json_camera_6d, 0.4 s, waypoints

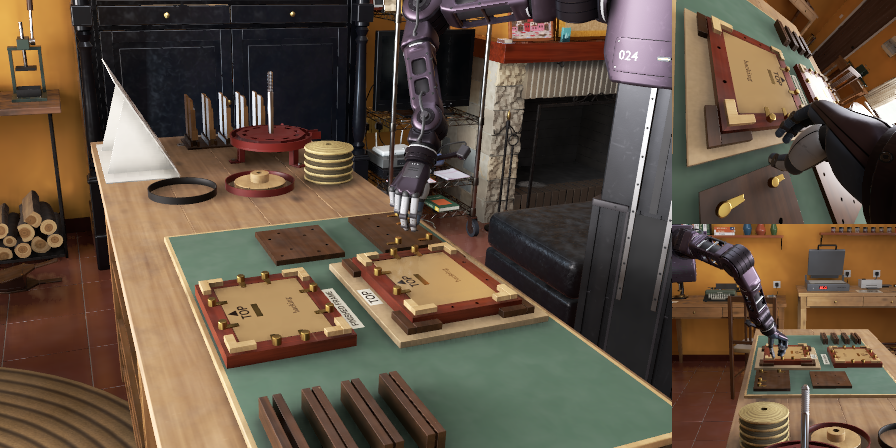R 151 -2 1398, -2 94 35, -44 30 -85, 22, tips 12 22 104, 20 57 105, 5 57 105, -8 34 55, -18 32 50. Base. Camera 568, 2 -94 -35
{"arm": {"position": [0.151, -0.002, 1.398], "rotation": [0.898, 0.172, -0.405, -0.439, 0.304, -0.845], "gripper": 0.022, "thumb": [0.012, 0.022, 0.104], "index": [0.020, 0.057, 0.105], "middle": [0.005, 0.057, 0.105], "ring": [-0.008, 0.034, 0.055], "little": [-0.018, 0.032, 0.050]}, "base": [0.000, 0.000, 0.000]}

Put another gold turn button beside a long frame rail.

{"arm": {"position": [0.154, -0.025, 1.457], "rotation": [0.990, -0.031, 0.138, 0.140, 0.341, -0.929], "gripper": 0.022, "thumb": [0.012, 0.022, 0.104], "index": [0.020, 0.057, 0.105], "middle": [0.005, 0.057, 0.105], "ring": [-0.008, 0.034, 0.055], "little": [-0.018, 0.032, 0.050]}, "base": [0.000, 0.000, 0.000]}
